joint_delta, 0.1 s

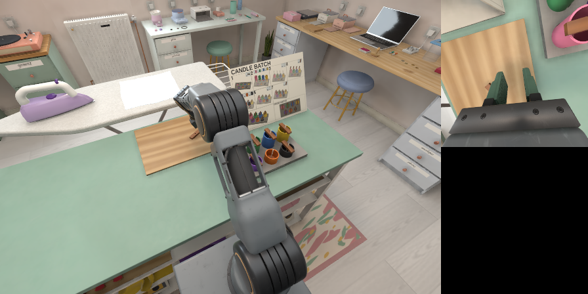R joints 3 45 77 -30 63 -74, 602 -109 101, -4 -44 -90, -100 7 1, 31. Torso joints 461. Base. Head -26 48. Camera 11 132 687, 60 -29 -74, -44 -90 0

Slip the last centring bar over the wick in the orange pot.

R476541444479443367500 B500500500
